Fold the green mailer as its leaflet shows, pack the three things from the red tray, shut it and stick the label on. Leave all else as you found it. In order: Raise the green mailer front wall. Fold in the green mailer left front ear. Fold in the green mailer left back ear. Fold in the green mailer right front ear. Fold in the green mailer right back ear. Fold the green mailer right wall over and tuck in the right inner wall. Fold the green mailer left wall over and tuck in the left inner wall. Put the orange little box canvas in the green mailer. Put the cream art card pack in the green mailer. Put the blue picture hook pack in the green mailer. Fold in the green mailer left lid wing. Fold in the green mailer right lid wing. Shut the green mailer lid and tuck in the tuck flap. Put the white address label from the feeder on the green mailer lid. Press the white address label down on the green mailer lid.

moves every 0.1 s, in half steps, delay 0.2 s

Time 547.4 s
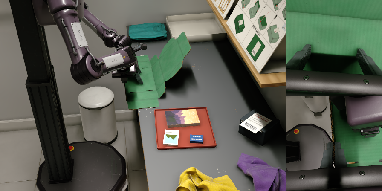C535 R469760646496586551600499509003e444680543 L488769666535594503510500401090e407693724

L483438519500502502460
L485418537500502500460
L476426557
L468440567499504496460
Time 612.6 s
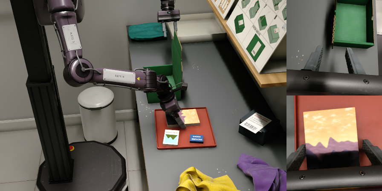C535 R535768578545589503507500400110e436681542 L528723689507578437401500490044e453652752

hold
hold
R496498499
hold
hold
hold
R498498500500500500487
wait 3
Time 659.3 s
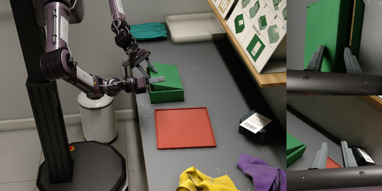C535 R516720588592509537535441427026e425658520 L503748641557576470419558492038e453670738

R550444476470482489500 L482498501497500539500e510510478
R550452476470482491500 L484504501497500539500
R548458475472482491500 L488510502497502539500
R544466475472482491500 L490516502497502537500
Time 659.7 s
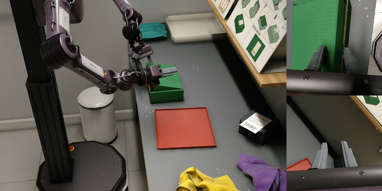C535 R528707582587513547539424448026e430643514 L500747640533589468406532491038e452672736

R542474476470482489500 L490520502497500537500
R540480474470482489500 L493524503497500539500
R540486474470482491500 L496524503497500529500
R540492474470482491500 L496520503498500513500
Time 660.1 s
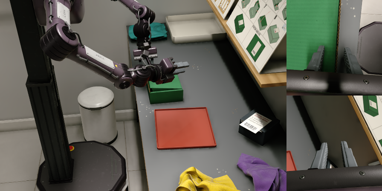C535 R539700577581519555539412473026e431635513 L498750640506594466400503491038e456673728

R538494475470482489500 L498512502
R536496475470482489500 L496506503
R538498473470484491500
R540500472470484491500
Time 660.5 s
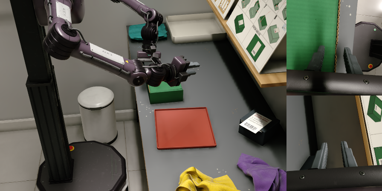C535 R548698570575527561535406499026e433635513 L498754640493593464401490491037e459673724

R529498480476486492500
R511496492
hold
hold
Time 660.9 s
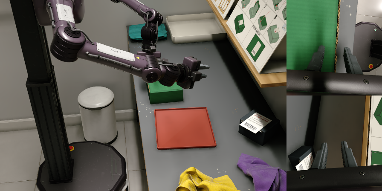C535 R556698564569535563527406523026e438638514 L498754640494593464401490491037e459673724

hold
hold
L498472498500498500500
L500438500500496500500
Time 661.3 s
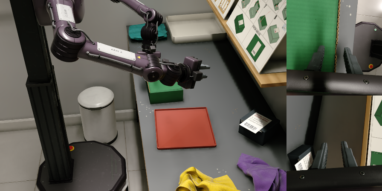C535 R556698564569536563527407524026e438638514 L498754640494593464401490491038e459673724

L508418519501496496500
L510418545501498494500e512458544
L517428568500500492500e507446560
L522440585502502489500e496442568
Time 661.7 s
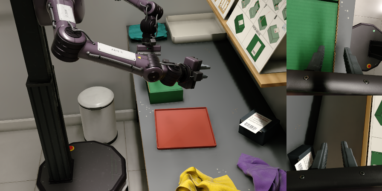C535 R556698564569536563527407524026e438638514 L499743642495594465401491489038e460671727

L523446591502502487500e489442569
L523448589502500487500e479450563
R498498500 L521448588502500487500
L523446589500500488500
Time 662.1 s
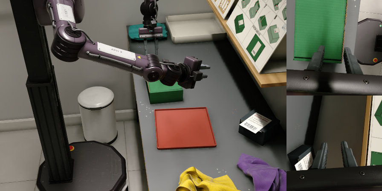C535 R556698564569536563527407524026e438638514 L504729659503594466401499489038e459658742

L523446591500500490500
L523446591502500489500
L523448589502500487500
L523448589502500487500
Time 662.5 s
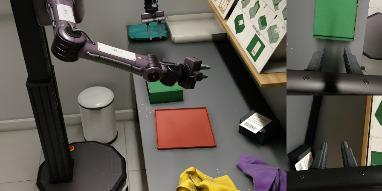C535 R556698564569536563527407524026e438638514 L510717678511593466401508489038e451650755

L523446589502500487500
L520450584502500487500
L512470551
L503490518
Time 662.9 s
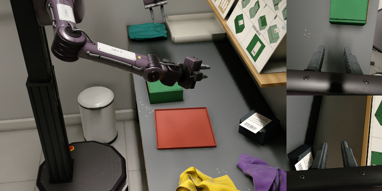C535 R556698564569536563527407524026e438638514 L516705698520592467402518489038e441642763

hold
hold
hold
hold
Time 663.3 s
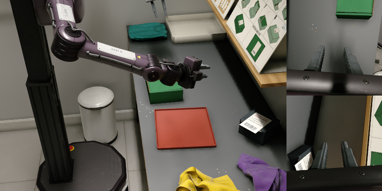C535 R556698564569536563527407524026e438638514 L518701705523592468403521489038e438640765

hold
L496500501
L496500499
hold
hold
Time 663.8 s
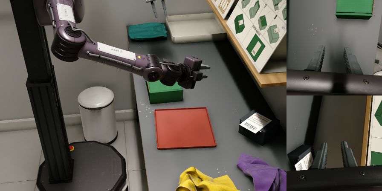C535 R556698564569536563527407524026e438638514 L517701705523592468403521489038e438640765

hold
B500497500
B500487500
B500474500
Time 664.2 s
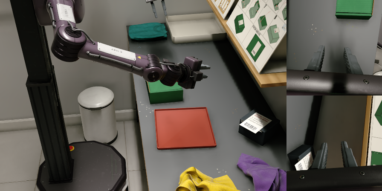C535 R556698564569536563527407524026e438638514 L517701704523592468403521489038e438640765

B500462500
B500454500
B500450500
B500453500
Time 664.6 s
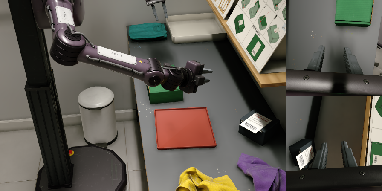C535 R558698553569536563527407524026e439638504 L518702693523592467403521489038e439640755

B500460501
B500471501
B500484500
hold
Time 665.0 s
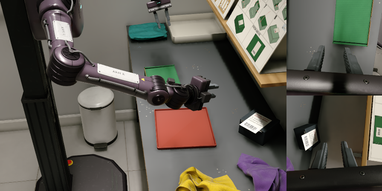C535 R560699531569536563527407523026e441638484 L520701671523592468403521489038e441640735

hold
hold
hold
hold
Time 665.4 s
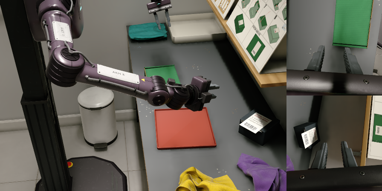C535 R560698531569536563527407524026e441638480 L520702671523592468403521489038e441639731

hold
hold
hold
hold
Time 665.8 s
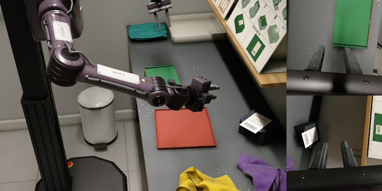C535 R560699529569536563527407524026e441638480 L520701670523592468403521489038e441640731

hold
R498504500 L498504500
R498514500e504522501 L498516500e506518497
R496528501e502536502 L498528500e504534497
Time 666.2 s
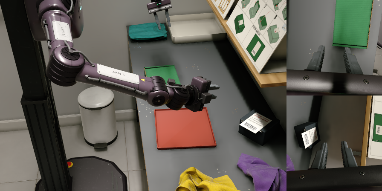C535 R560698530569536563527407524026e441638480 L520702670523592468403521489038e441640731

R496538501e502542502 L496538501e504540497
R498546500e507546503 L498546500e504542497
R498546502e505550503 L498548502e504544497
R498538502e502546502 L496542503e504542497
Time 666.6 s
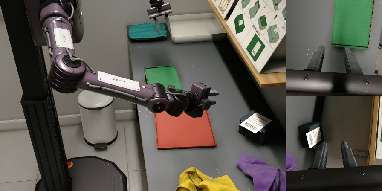C535 R560706529569536563527407524026e441644480 L520709670523592468403521489038e441645731

R496536501e502544502 L496538501e504540497
R496534501e502540502 L496534501e504538497
R496532501e504538501 L498532500e506536497
R498534500e504542501 L498536500e506538497
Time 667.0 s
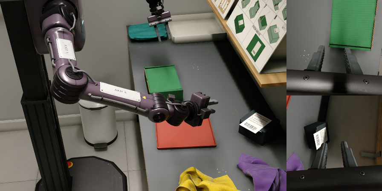C535 R560716530569536563527407524026e441654480 L520719670523592468403521489038e441655731

R498538500e504544501 L498538500e504542497
R498538500e504544501 L498538500e504542497
R498536500e502542502 L496538501e504540499
R496536501e502544502 L496538503e504542499
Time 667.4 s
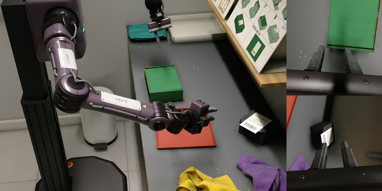C535 R560724530569536563527407524026e441662480 L520727670523592468403521489038e441663730

R496538501e502546502 L498538502e504544497
R498538500e502544502 L498536500e506542497
R498534502e504544501 L498536500e504540499
R498528502e500540500 L498530500e504540499
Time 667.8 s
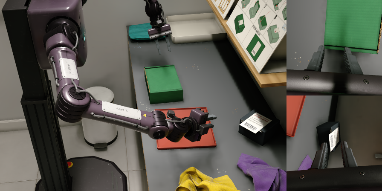C535 R559733529569536563527407524026e441671480 L520736670523592468403521489038e441672731

R498516500e502528500 L498518500e504528499
R496504501
hold
L496500501
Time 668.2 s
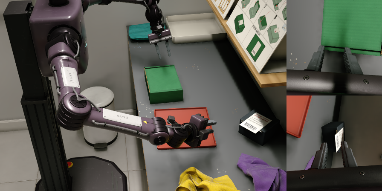C535 R560738530569536563527407524026e441678480 L520741670523592468403521489038e442680731

R498502500
hold
R507500503
R538498505
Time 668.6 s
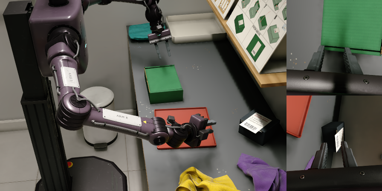C535 R560738530569536563527407524026e441678480 L520741670523592468403521489038e442680731

R571498507
R585500508
R585500510
R583498509500502498500
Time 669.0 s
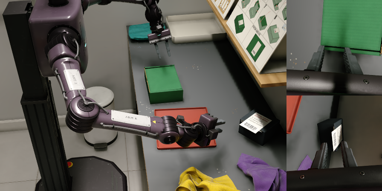C535 R571739530569536563527407524026e447684483 L520741670523592468403521489038e442680731

R573496509
R540498507498502500500
R511496502
hold
